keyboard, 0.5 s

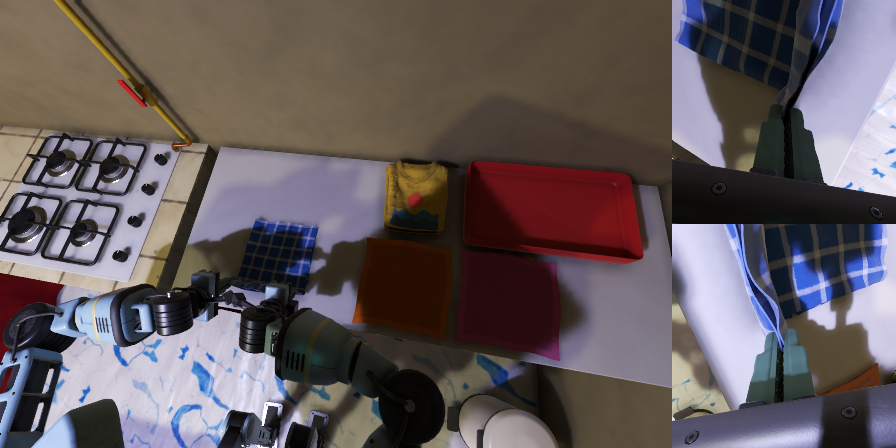R -207 804 116, 7 89 45, 14 -46 88, 3. L -388 805 146, 7 89 45, -14 45 -88, 3. Base. Camera 898, -10 93 35, 99 11 0

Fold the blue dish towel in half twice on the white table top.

R> d5 r26 w30 k16 j2 L> d4 r26 w31 k15 j3
